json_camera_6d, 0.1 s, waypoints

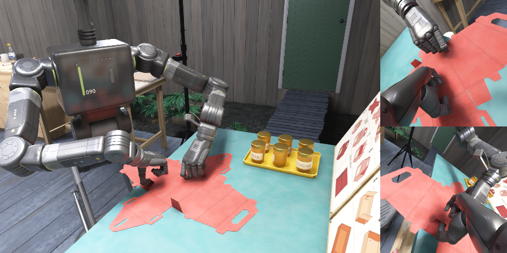R -117 178 948, 12 88 47, 68 -42 61, 19, tips 17 23 107, 17 70 108, 6 44 75, -10 40 66, -21 39 60. L 18 172 989, 13 87 47, 67 -43 61, 18, tips 17 -24 106, 17 -70 108, 6 -43 74, -10 -40 66, -21 -39 60. Base. Camera 554, -5 -92 -40
{"right": {"position": [-0.117, 0.178, 0.948], "rotation": [-0.727, -0.240, 0.643, 0.675, -0.419, 0.607], "gripper": 0.019, "thumb": [0.017, 0.023, 0.107], "index": [0.017, 0.070, 0.108], "middle": [0.006, 0.044, 0.075], "ring": [-0.010, 0.040, 0.066], "little": [-0.021, 0.039, 0.060]}, "left": {"position": [0.018, 0.172, 0.989], "rotation": [-0.736, -0.234, 0.636, 0.665, -0.427, 0.613], "gripper": 0.018, "thumb": [0.017, -0.024, 0.106], "index": [0.017, -0.070, 0.108], "middle": [0.006, -0.043, 0.074], "ring": [-0.010, -0.040, 0.066], "little": [-0.021, -0.039, 0.060]}, "base": [0.000, 0.000, 0.000]}

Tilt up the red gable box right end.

{"right": {"position": [-0.133, 0.160, 0.921], "rotation": [-0.728, -0.233, 0.645, 0.673, -0.420, 0.609], "gripper": 0.018, "thumb": [0.017, 0.023, 0.107], "index": [0.016, 0.071, 0.108], "middle": [0.006, 0.044, 0.075], "ring": [-0.010, 0.040, 0.065], "little": [-0.021, 0.039, 0.060]}, "left": {"position": [0.018, 0.182, 0.994], "rotation": [-0.738, -0.238, 0.632, 0.660, -0.449, 0.602], "gripper": 0.026, "thumb": [0.017, -0.024, 0.106], "index": [0.014, -0.085, 0.113], "middle": [0.007, -0.043, 0.074], "ring": [-0.010, -0.040, 0.065], "little": [-0.022, -0.039, 0.060]}, "base": [0.000, 0.000, 0.000]}
